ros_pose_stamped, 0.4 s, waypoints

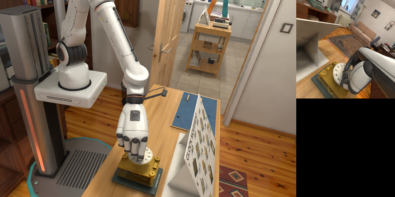R 481 -387 942, 7 -6 -100, 14 -99 7, 0, tips 25 51 155, 26 78 157, 9 64 89, -14 61 80, -31 59 73. Base. Camera 521 -917 1537, -5 84 -54, 99 13 10
pose: {position: {x: 0.4807, y: -0.3871, z: 0.9424}, orientation: {x: 0.996, y: 0.073, z: 0.033, w: 0.032}}
gripper: {position: 0.0000}
thumb: {thumb_x: 0.0245, thumb_y: 0.0505, thumb_z: 0.1550}
index: {index_x: 0.0263, index_y: 0.0785, index_z: 0.1574}
middle: {middle_x: 0.0093, middle_y: 0.0639, middle_z: 0.0894}
ring: {ring_x: -0.0140, ring_y: 0.0607, ring_z: 0.0802}
little: {little_x: -0.0314, little_y: 0.0594, little_z: 0.0728}
base: {forward: 0.0000, left: 0.0000, turn_left: 0.000}

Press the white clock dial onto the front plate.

pose: {position: {x: 0.4816, y: -0.3821, z: 0.9324}, orientation: {x: 0.997, y: 0.073, z: 0.031, w: 0.025}}
gripper: {position: 0.0003}
thumb: {thumb_x: 0.0258, thumb_y: 0.0598, thumb_z: 0.1506}
index: {index_x: 0.0279, index_y: 0.0693, index_z: 0.1523}
middle: {middle_x: 0.0092, middle_y: 0.0639, middle_z: 0.0893}
ring: {ring_x: -0.0142, ring_y: 0.0610, ring_z: 0.0800}
little: {little_x: -0.0305, little_y: 0.0593, little_z: 0.0733}
